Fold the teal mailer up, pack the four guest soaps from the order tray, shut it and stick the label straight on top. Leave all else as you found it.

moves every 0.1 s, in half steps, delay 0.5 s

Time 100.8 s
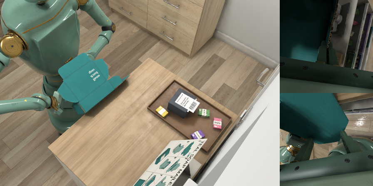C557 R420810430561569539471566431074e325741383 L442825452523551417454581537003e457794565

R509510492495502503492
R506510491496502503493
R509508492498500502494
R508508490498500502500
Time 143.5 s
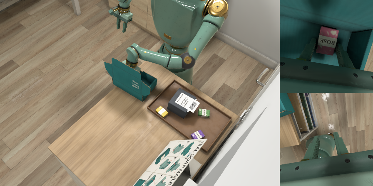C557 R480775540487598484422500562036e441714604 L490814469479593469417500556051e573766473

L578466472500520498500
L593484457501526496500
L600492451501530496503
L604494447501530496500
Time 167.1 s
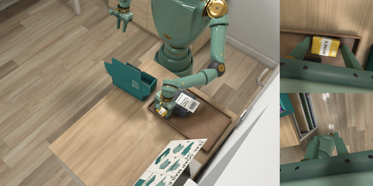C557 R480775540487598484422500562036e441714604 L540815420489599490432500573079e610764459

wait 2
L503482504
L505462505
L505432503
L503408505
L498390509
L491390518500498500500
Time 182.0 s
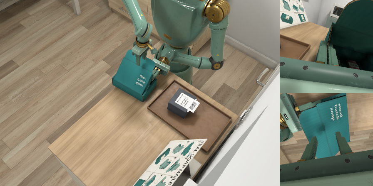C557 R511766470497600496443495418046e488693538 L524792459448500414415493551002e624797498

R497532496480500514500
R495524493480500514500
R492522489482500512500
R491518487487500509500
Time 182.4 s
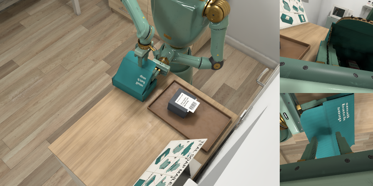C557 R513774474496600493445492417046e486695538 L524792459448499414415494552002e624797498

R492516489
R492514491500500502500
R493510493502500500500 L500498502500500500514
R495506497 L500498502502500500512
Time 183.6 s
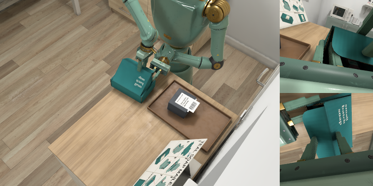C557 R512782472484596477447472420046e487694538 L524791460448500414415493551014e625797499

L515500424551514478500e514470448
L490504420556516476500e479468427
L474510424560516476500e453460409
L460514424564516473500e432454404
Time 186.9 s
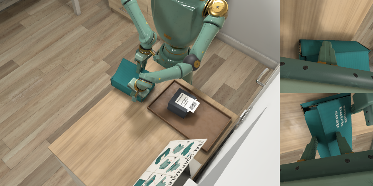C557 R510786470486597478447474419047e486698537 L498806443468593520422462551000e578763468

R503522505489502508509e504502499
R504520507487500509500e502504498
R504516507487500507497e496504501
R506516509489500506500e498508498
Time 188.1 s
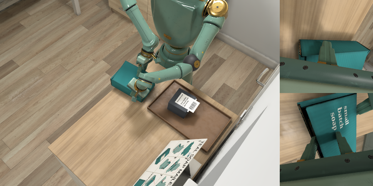C557 R510796471478591466450460424047e486703535 L498806443468593521422462551000e578763468

R502502502502500498527 L524482475498500500514
R504500507507500495500 L546458466493500505507
R509500513513500491500 L569440466487500509500
R514498518518500488500 L586430471484500509509
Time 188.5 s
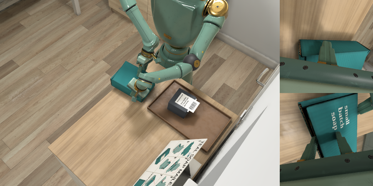C557 R511796471477591466450459424047e486703535 L498806443469593521422462551000e578763468

R516500521522500485500 L590428480482500512516e597512476
R512508520518500488500 L579436486484502511500
R509520515511500494500 L562452492487502507500
R506528509505500497500 L536472495495500503500
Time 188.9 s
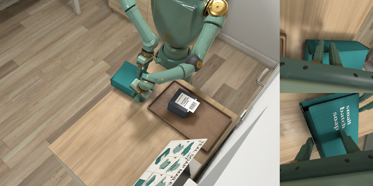C557 R511797472479592468449462423074e485703535 L503802438467593519423462551004e583763465

R504532507 L514488499
R503526505 L502496500500500500500
R503530505
hold
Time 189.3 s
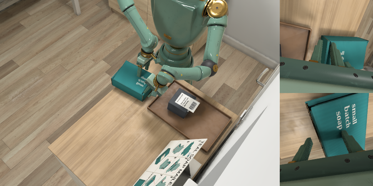C557 R513797475487597480446476419074e483706535 L521788433459591507426463556020e602765460

hold
hold
hold
hold
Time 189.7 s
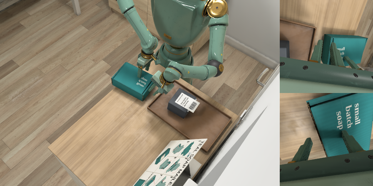C557 R514800476487597480446476419075e484708535 L525784433458591504427463557020e607764459

hold
L499504494
hold
L497502496
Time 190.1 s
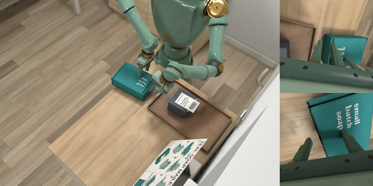C557 R514800476486597479446474420075e484707535 L525784433458591504427463558020e607764459

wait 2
R503524505
R501520504
R500512502
R500504500
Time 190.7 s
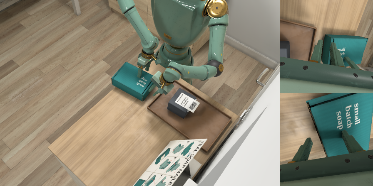C557 R514800476486597479446474420075e484707535 L525784433458591504427463558020e607764459

R500496498
R500490498
R500488500
R500488500
hold
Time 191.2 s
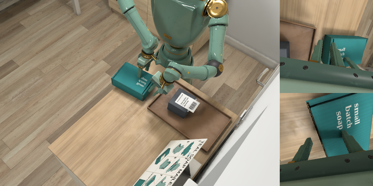C557 R514800476486597480446476419074e484707535 L525784432458591504427463557020e607764459

hold
hold
R500502502
R500506502
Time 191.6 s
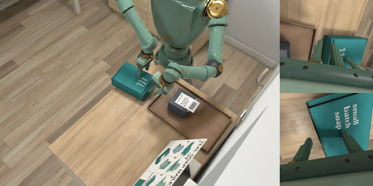C557 R514798476488598482446479418074e483707535 L525784432458591504427463557020e607764459

R500510502
R500512500
R500512500
R500510500
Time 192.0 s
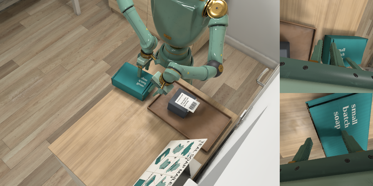C557 R514798476488598483446479418074e483707535 L525784432458591504427463557020e607764459

R500514500
R500518500
R500500500500500500500
hold
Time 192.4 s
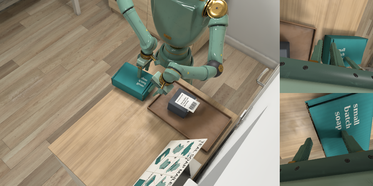C557 R514799476488598483446479418074e483708535 L525784432458591504427463557020e607764459

R500500502504500497500
hold
hold
hold
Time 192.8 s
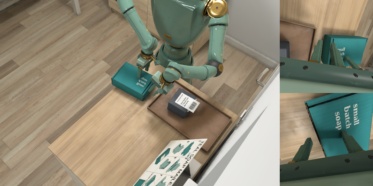C557 R513800475487597481446477419074e484708535 L525784433458591504427463558020e607764459

R500490502
R499476504502502498497
R490462510503512493500 L503500505
R475456517505528487482 L504504511500502500497
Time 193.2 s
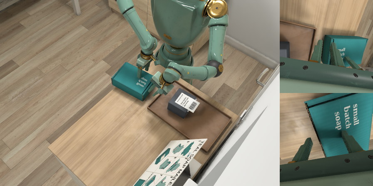C557 R513800475488598482446478419074e483708535 L525784432458591504427463557020e607764459

R455462529508548478500 L512512530500506502500
R439474541510564469481 L522522549501510504495
R432482548512572467500 L529530565501512504500
R430488549513574465485 L531532571501514504496
R428502549513574465500 L533532573501514506500e551536531
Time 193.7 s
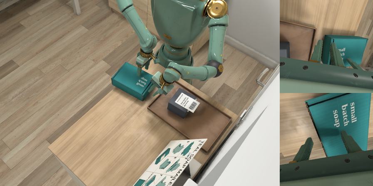C557 R513795476490598484443481420071e481705536 L525785432458591504427463557020e607764459

R424516548513574465488 L535534573503514505494e550536535
R426526547514570467500 L531538571503514504500e546532536
R433534544512564469495 L525540564501514504500e538528535
R456554533508550478500 L513548546e524532536
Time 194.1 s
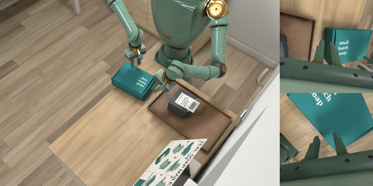C557 R501789484504600491413499451034e467704547 L529789441456590507431462562012e615769462

R480570520505534487500 L501556526502504500500e507532533
R502574508505518493500 L493558514502502500500
R510568500501510496500 L488552511
R515548495 L487536509
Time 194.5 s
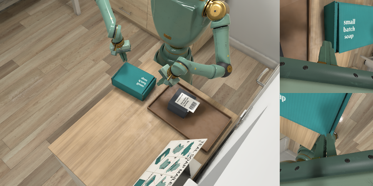C557 R486791494526596492404526503004e452712563 L536796456454588512439459568000e625776469

R515526493 L487520509
R513510493 L491508506
R509502496500500500500 L493502505
hold
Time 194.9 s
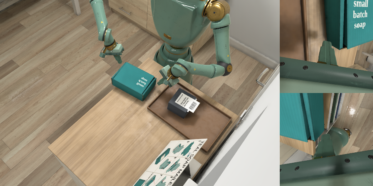C557 R480805499535593489412537530000e448722569 L537807463454587515443458570000e628782476

R502500500
hold
hold
hold
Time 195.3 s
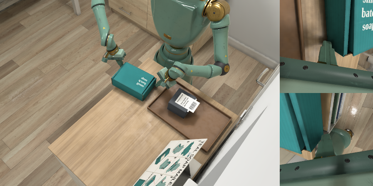C557 R483812497536593488413538532000e449727566 L534813465454587515443457570000e626785479

hold
L500498502
L501498504
L501498504
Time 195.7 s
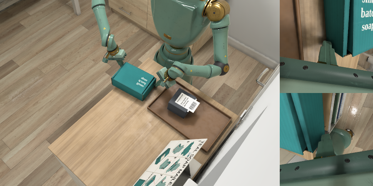C557 R483812497536593488413538532000e449727566 L534813465454587515443458570000e625785479

L501498504
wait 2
R504498497
R505496497 L498500500
R507496496 L496500501
hold
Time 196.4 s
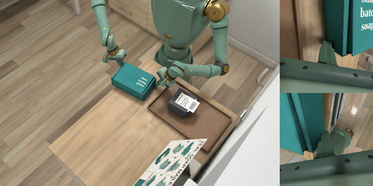C557 R483812497536593488413538532000e449727566 L534813466454587515443458570000e625785479

R505498497
hold
hold
hold
hold
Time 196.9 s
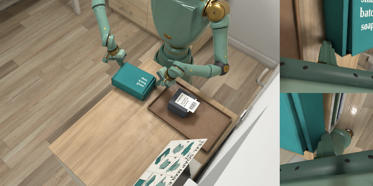C557 R484812497535593488413537532000e449727566 L534813466454587515442458570000e625785479

R505496497 L497500505
R507492495 L495494503
R507484493 L492486502
R502472489 L489472498
R499460486 L487462495
R496452480 L483452487e477484478
R495450475 L482450481e473482475
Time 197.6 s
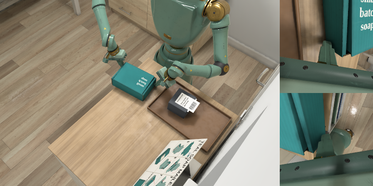C557 R484812496535593488413537532000e449727565 L534813466454588514442458570000e625785479

R492450469 L479450478
R489452465 L477452476
R486456462 L474456473
R484460460 L471460469
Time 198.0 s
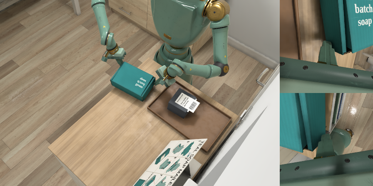C557 R483806494535593488413537532000e450724565 L532807464454588514442459570000e624783475

R484466458 L471466467
R484472460 L472470471
R493482473 L480480482
R501490485 L487488495
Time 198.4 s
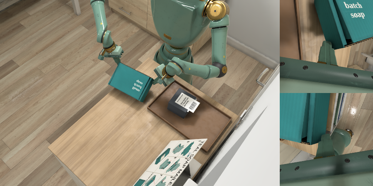C557 R479796489535593488413537532000e451720563 L529797458454588514442459570000e618778469

hold
L495498507
R513502505 L500504512
R519508515 L506508521e509516513
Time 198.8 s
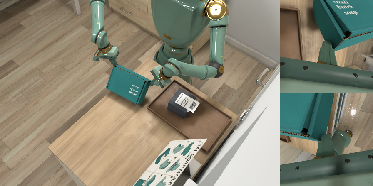C557 R474790481535593488413537532000e455718558 L524791450455588514442459570000e612772465

R527516525 L513516532e518522519
R531522531 L518522539e527524521
R533528532 L520528541e531526522
R533534532 L520532539
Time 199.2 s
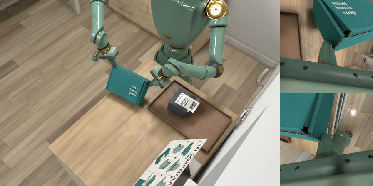C557 R474789480535593488413537532000e455718556 L523790450454588514442459570000e611771464

R532538528e492510512 L519536533
R531540524 L516538531
R529540521 L516540527
R526540519 L513542526
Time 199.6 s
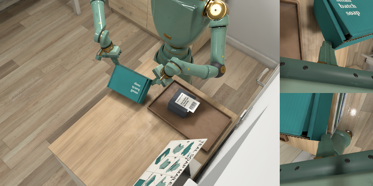C557 R478793486535593488413537532000e453719560 L527794455454588514442459570000e615775467

R521536514 L508538521
R516528509 L504530518
R513522504 L501524514
R511518504 L500520512
